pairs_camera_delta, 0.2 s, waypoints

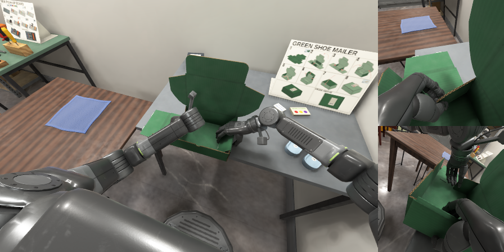R 176 79 689, -9 68 73, -92 -33 19, 46, tips 16 27 123, 21 88 126, 4 88 125, -13 91 122, -28 89 109. L -21 -8 748, 33 17 93, 94 5 -34, 0, tips 18 -43 123, 22 -55 125, 3 -55 125, -12 -46 119, -28 -53 109. Base. Head 20 51. Camera 624, -1 -61 -79

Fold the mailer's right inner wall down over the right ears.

R: position x=+0 y=-1 z=+0 rotation rx=-0.3 ry=+0.0 rz=+0.1 grip=-22 thumb thumb_x=+3 thumb_y=+38 thumb_z=-16 index index_x=-1 index_y=-26 index_z=-3 middle middle_x=+1 middle_y=-16 middle_z=-3 ring ring_x=+0 ring_y=-8 ring_z=+0 little little_x=+0 little_y=-2 little_z=+1 | L: position x=+0 y=+0 z=+0 rotation rx=+0.0 ry=+0.6 rz=-0.2 thumb thumb_x=+5 thumb_y=-37 thumb_z=-23 index index_x=-3 index_y=+21 index_z=-11 middle middle_x=+2 middle_y=+17 middle_z=-10 ring ring_x=+0 ring_y=+0 ring_z=+0 little little_x=+0 little_y=+0 little_z=+0 | base forward=+0 left=+0 turn_left=+0.0 | head pan=+0.1 tilt=-0.1
